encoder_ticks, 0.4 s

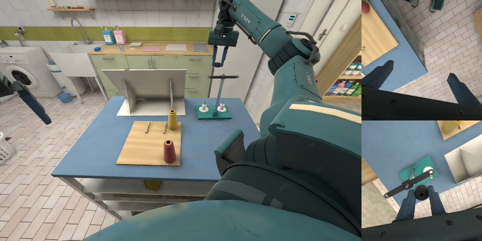R joints 117 73 -93 62 -94 114 -133, 411 -598 311, 1 1 -100, 86 51 2, 26. L joints 116 22 -93 86 -67 98 -115, 460 69 318, 0 0 -100, 0 100 0, 110. Torso joints 434. Base. Head -44 42. Camera 89 -58 509, 54 -52 -67, -69 -72 0
3381,2882,995,2748,982,3345,530,26,3365,2302,986,3024,1290,3164,734,110,434,0,0,2048,1549,2524

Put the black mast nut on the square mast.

3379,2915,993,2722,950,3334,398,0,3365,2302,986,3024,1290,3164,734,110,434,0,0,2048,1549,2524
